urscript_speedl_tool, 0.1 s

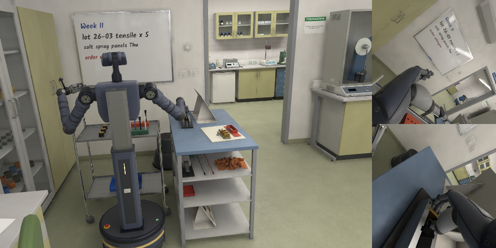R -31 761 2572, 34 94 4, -6 -2 100, 26, tips 15 26 124, 23 69 125, 6 66 124, -10 41 62, -22 40 56. L -895 380 2371, 86 -8 50, 50 -4 -87, 96, tips 15 12 123, 21 -106 124, 4 -106 125, -13 -107 122, -28 -104 102. Base. Camera 1661, -1 31 95, 100 4 0

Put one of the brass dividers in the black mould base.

speedl(in_tool([-0.049, -0.006, -0.099, 0.04, -0.01, -0.01]), a=5) # right
rq_move(171) # right
set_thumb([0.000, 0.000, 0.000]) # right
set_index([0.000, 0.000, 0.000]) # right
set_middle([0.000, 0.000, 0.000]) # right
set_ring([0.000, 0.001, 0.010]) # right
set_little([0.000, 0.000, 0.000]) # right
speedl(in_tool([0.000, 0.000, 0.000, 0.00, 0.00, 0.00]), a=5) # left
rq_move(0) # left
set_thumb([0.000, 0.000, 0.000]) # left
set_index([0.000, 0.000, 0.000]) # left
set_middle([0.000, 0.000, 0.000]) # left
set_ring([0.000, 0.000, 0.000]) # left
set_little([0.000, 0.000, 0.000]) # left
set_base([0.000, 0.000, 0.00])
